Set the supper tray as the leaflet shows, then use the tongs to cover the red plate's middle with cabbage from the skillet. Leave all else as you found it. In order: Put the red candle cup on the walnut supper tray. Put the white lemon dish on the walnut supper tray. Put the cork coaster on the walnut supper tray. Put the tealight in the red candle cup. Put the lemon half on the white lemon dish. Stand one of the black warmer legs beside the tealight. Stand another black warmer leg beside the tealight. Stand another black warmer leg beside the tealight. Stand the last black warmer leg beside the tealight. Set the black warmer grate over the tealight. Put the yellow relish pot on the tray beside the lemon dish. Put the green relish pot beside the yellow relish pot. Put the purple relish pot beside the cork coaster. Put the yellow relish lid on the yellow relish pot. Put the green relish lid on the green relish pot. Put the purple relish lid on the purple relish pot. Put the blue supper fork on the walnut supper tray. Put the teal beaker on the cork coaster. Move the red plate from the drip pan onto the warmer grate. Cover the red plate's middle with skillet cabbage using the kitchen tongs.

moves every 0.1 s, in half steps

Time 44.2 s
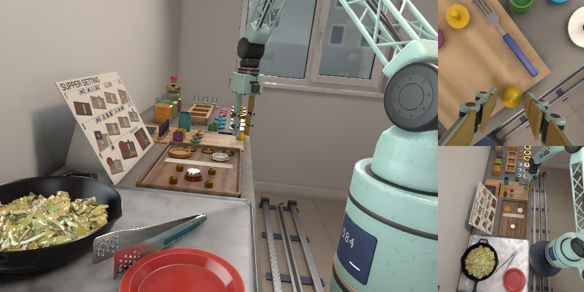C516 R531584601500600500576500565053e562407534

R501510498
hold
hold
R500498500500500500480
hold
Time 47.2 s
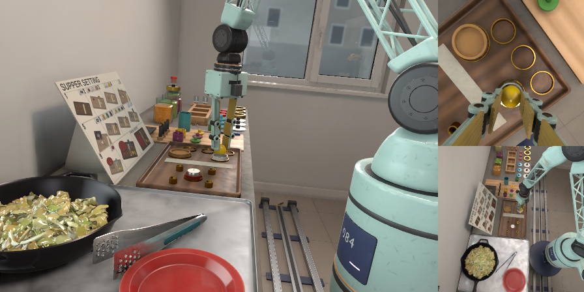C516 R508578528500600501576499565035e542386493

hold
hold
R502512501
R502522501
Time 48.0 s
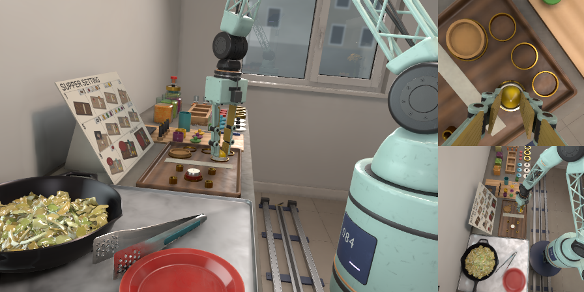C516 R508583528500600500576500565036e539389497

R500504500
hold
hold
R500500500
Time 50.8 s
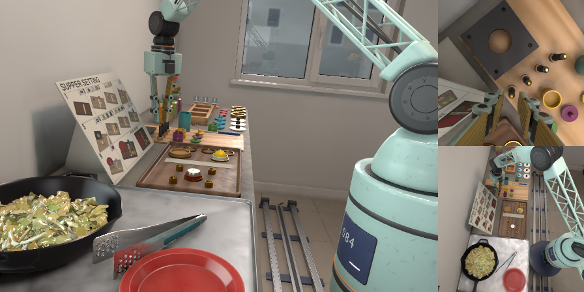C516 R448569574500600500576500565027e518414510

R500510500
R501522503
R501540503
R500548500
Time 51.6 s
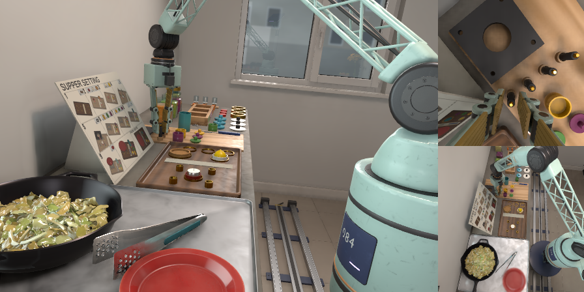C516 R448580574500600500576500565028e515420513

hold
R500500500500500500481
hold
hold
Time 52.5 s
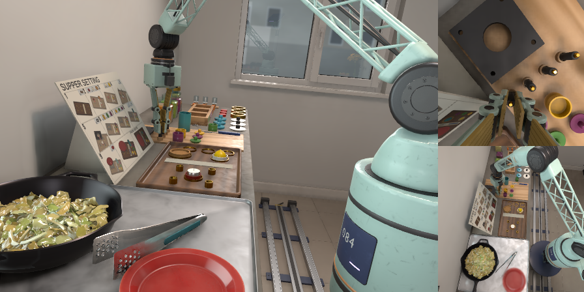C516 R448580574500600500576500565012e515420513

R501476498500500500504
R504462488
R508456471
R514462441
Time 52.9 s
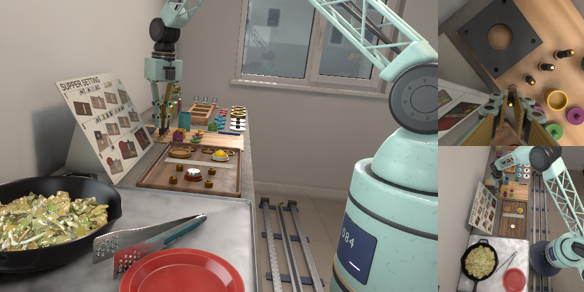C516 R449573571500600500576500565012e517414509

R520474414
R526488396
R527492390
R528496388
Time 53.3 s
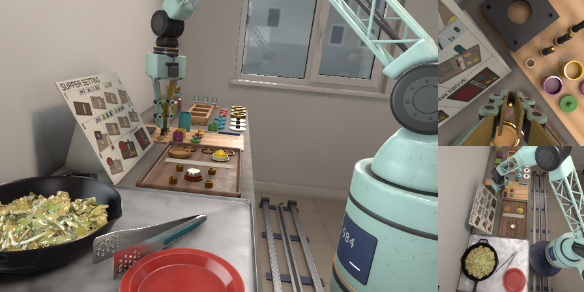C516 R454570551499600502576500565012e520402497

R527498390
R527500390
R527500390
R527500390
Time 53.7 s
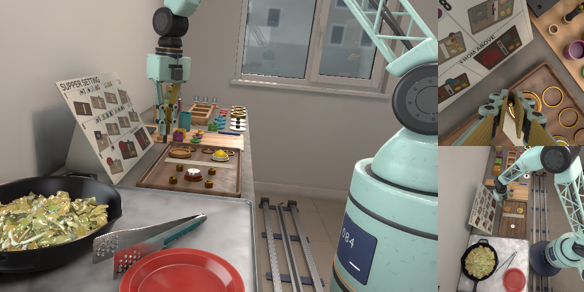C516 R460570527499600502576500565012e522393484

R527498390
R527500390
R527500390
R527500390
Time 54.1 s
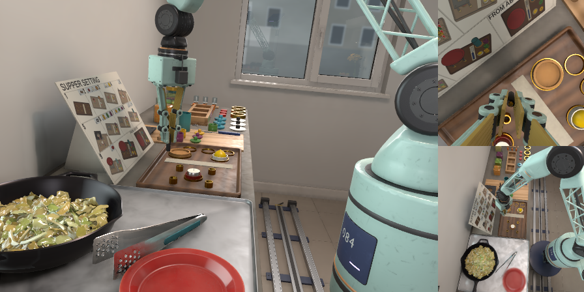C516 R466570504499600502576500565012e524386471

R527498390
R526500389
R525504391
R523510404
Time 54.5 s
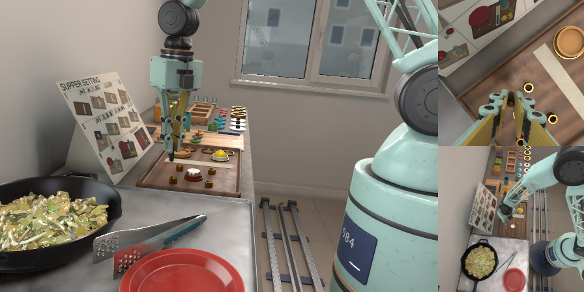C516 R472570481499600502576499565012e525381458

R519514420
R511516449
R505516475
R501512491
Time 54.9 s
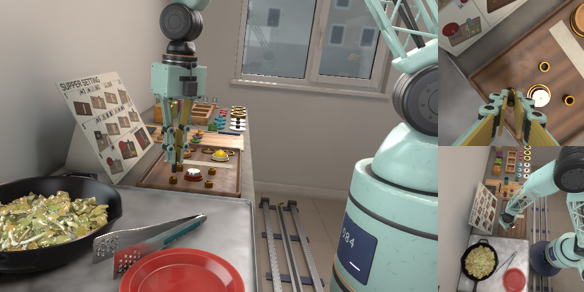C516 R475573469500600501576500565012e523381452

hold
hold
hold
R497506501
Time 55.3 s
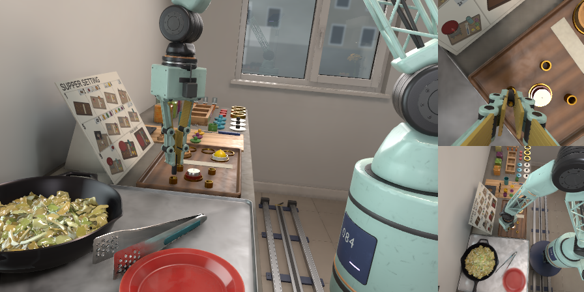C516 R475573468500600500576500565012e523382453

R497514501
R497524501
R500528500
R500524500
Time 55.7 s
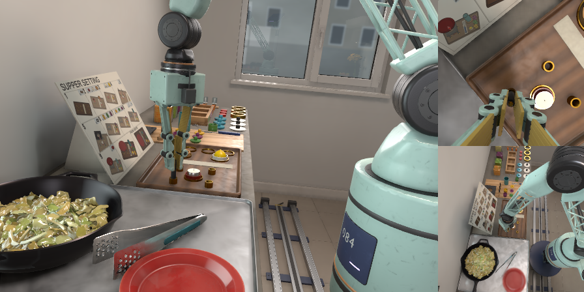C516 R475578468500600500576500565012e519385454

R500518500
hold
hold
hold
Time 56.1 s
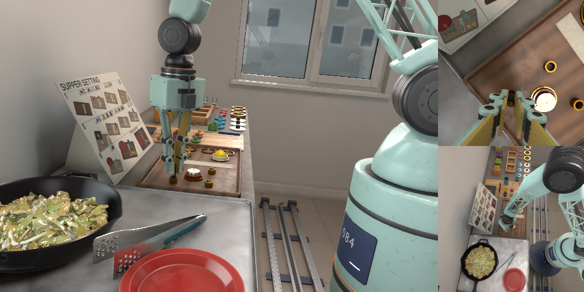C516 R475580468500600500576500565012e517386455

R500502500500500500510
hold
hold
hold
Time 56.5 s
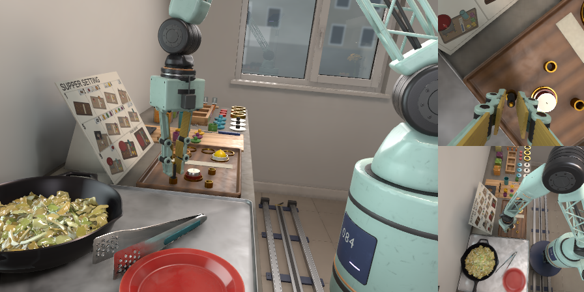C516 R475580468500600500576500565022e517386455

R500496500
R500488500
R500478500
R500460500
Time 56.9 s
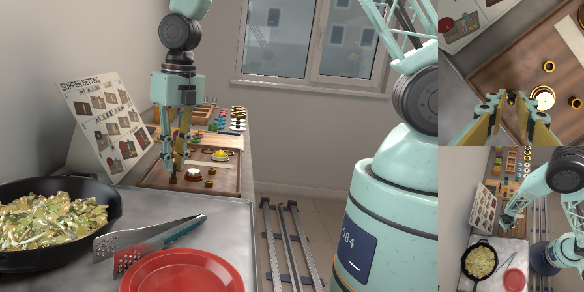C516 R475577468500600500576500565022e519385454

R501446503
R495444521
R491456545
R483474574
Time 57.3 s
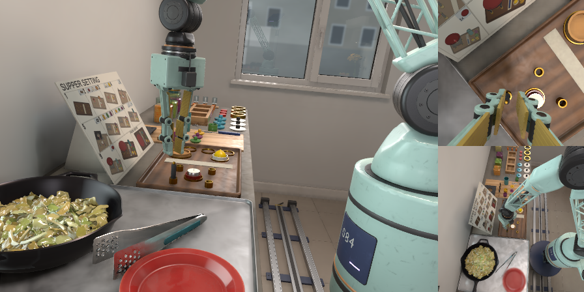C516 R474566475500600500576500565022e527379454

R480484596500500500505
R476494605
R478498606
R477500608
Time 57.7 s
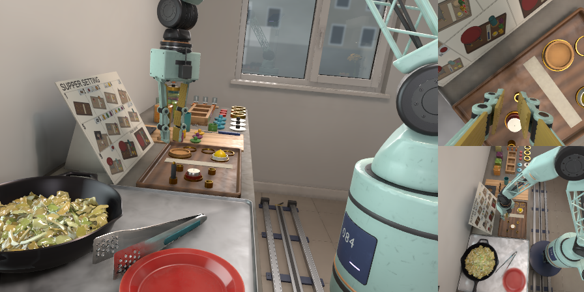C516 R469565496500600498576501565027e528382465

R477502608
R477502608
R477502608
R477502608
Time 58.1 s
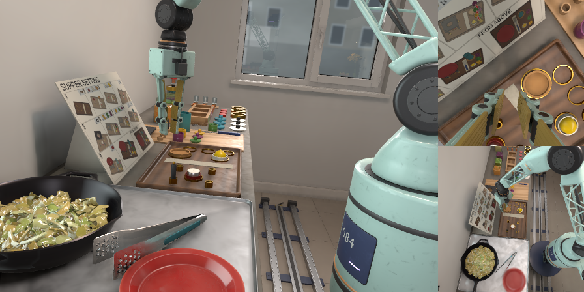C516 R464565519500600498576501565027e526388478

R477502608
R477502608
R475502607
R475502607
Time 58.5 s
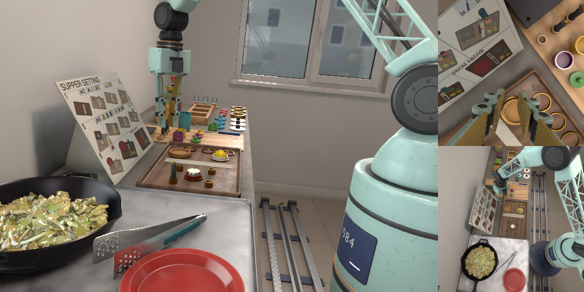C516 R459565542500600498576501565027e524395491

R477504608
R477502608
R477502608
R475504607
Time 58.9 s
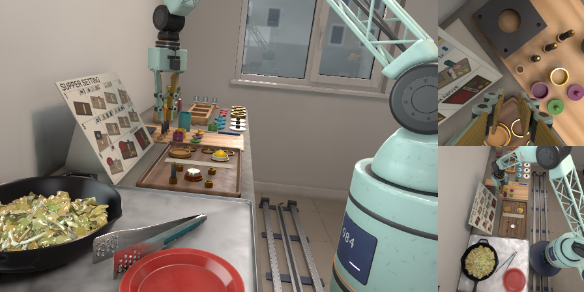C516 R454565565500600498576501565027e522405503

R476508605
R480512593
R484514576
R489518548
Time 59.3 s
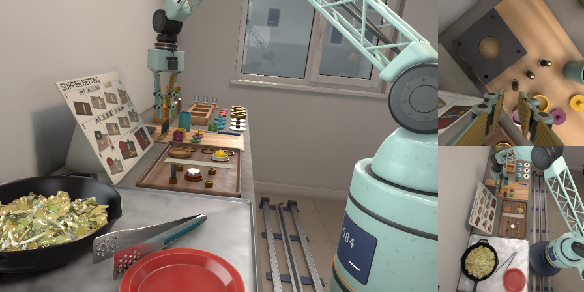C516 R450567583500600498576501565027e519416514

R493518524
R497512508
hold
hold
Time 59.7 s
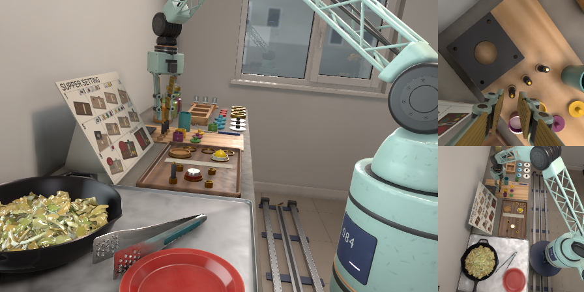C516 R449569585500600499576501565027e519419516

hold
R501510503
R499522504
R501540503
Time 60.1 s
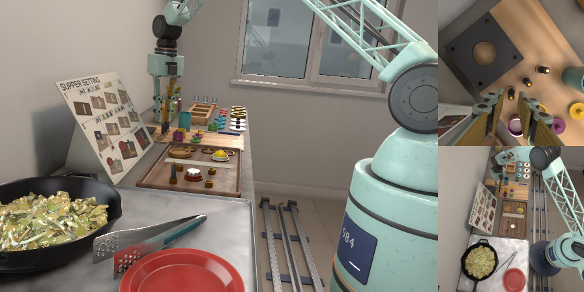C516 R449572585500600500576500565027e518420516

R500548500
R500542500
R500530500
R500514500
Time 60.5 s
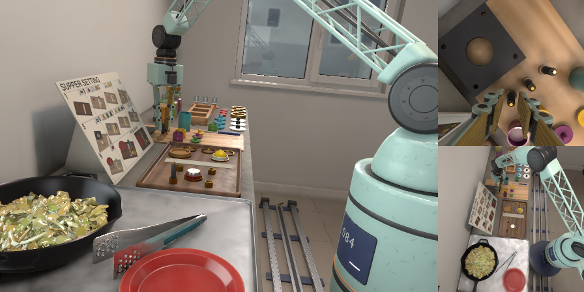C516 R449580585500600500576500565027e516424519

hold
hold
R500498500500500500481
hold
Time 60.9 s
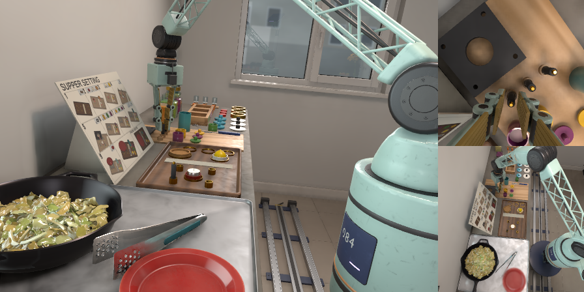C516 R449580585500600500576500565020e516425519

hold
hold
R500498500
R500490500500500500495
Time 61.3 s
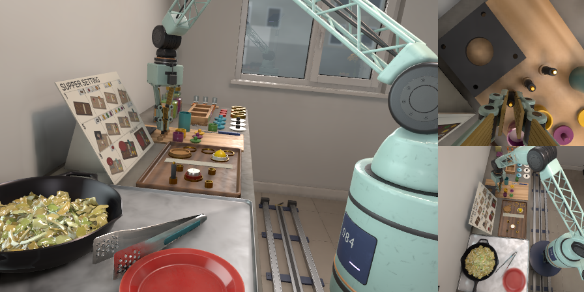C516 R449580585500600500576500565012e516424519

R501476498500500500504
R504456491
R510444478
R522448447
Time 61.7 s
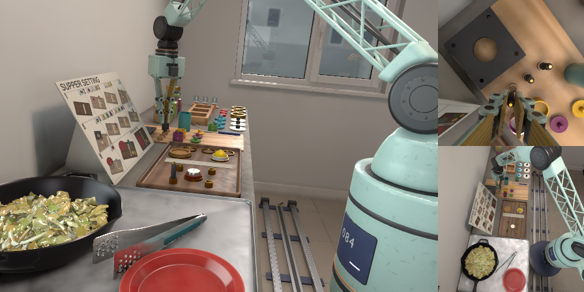C516 R451571582499600500576500565012e519418515

R534462419
R541478402
R543490399
R544498397
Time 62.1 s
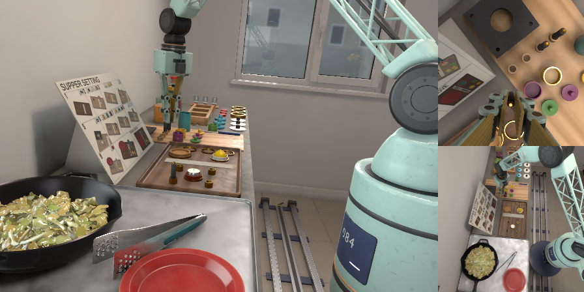C516 R459567561498600502576500565012e524403503

R544498397
R543500396
R543500396
R543500396
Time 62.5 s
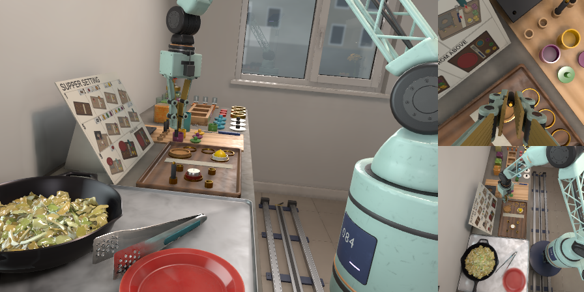C516 R469567539499600501576500565012e528393492

R544498397
R543500399
R543500399
R542500398
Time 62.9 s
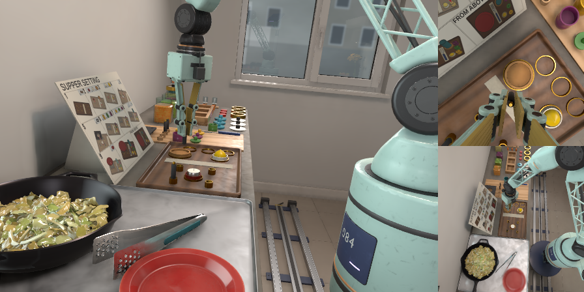C516 R478567518499600501576500565012e532385480

R544500397
R543500396
R544500397
R544500397
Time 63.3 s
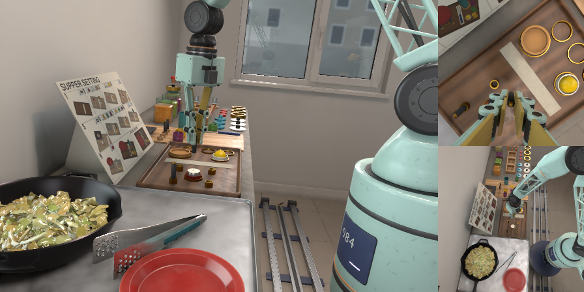C516 R488566496499600502576500565012e536378468

R543500396
R543504396
R542508400
R536518416
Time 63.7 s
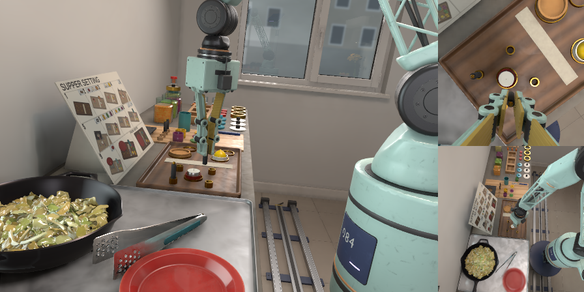C516 R497568474499600502576500565012e538374456

R528528432
R516530460
R507526483
R502514497
